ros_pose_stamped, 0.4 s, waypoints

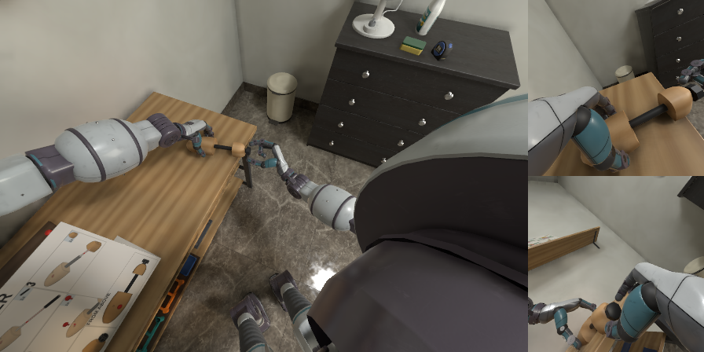R 575 -238 23, 64 76 0, 73 -62 29, 29, tips 21 23 153, 22 92 154, 9 54 92. L 709 -84 24, -9 -9 -99, -75 66 1, 75, tips 21 -11 153, 30 -105 155, 6 -107 155. Base. Camera 128 -32 749, 39 -23 -89, -51 -86 0
right_pose: {position: {x: 0.5751, y: -0.2383, z: 0.0228}, orientation: {x: -0.590, y: -0.390, z: -0.678, w: 0.199}}
right_gripper: {position: 0.0290}
right_thumb: {thumb_x: 0.0214, thumb_y: 0.0234, thumb_z: 0.1532}
right_index: {index_x: 0.0220, index_y: 0.0918, index_z: 0.1545}
right_middle: {middle_x: 0.0089, middle_y: 0.0539, middle_z: 0.0919}
left_pose: {position: {x: 0.7087, y: -0.0840, z: 0.0244}, orientation: {x: 0.413, y: -0.909, z: 0.024, w: 0.059}}
left_gripper: {position: 0.0751}
left_thumb: {thumb_x: 0.0214, thumb_y: -0.0107, thumb_z: 0.1534}
left_index: {index_x: 0.0301, index_y: -0.1053, index_z: 0.1550}
left_middle: {middle_x: 0.0057, middle_y: -0.1072, middle_z: 0.1547}
base: {forward: 0.0000, left: 0.0000, turn_left: 0.000}

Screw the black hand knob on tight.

right_pose: {position: {x: 0.5727, y: -0.2419, z: 0.0246}, orientation: {x: -0.379, y: -0.596, z: -0.701, w: -0.099}}
right_gripper: {position: 0.0294}
right_thumb: {thumb_x: 0.0213, thumb_y: 0.0236, thumb_z: 0.1532}
right_index: {index_x: 0.0217, index_y: 0.0919, index_z: 0.1544}
right_middle: {middle_x: 0.0089, middle_y: 0.0540, middle_z: 0.0922}
left_pose: {position: {x: 0.7088, y: -0.0841, z: 0.0246}, orientation: {x: 0.412, y: -0.909, z: 0.024, w: 0.060}}
left_gripper: {position: 0.0603}
left_thumb: {thumb_x: 0.0236, thumb_y: -0.0506, thumb_z: 0.1465}
left_index: {index_x: 0.0296, index_y: -0.0809, index_z: 0.1521}
left_middle: {middle_x: 0.0065, middle_y: -0.0916, middle_z: 0.1525}
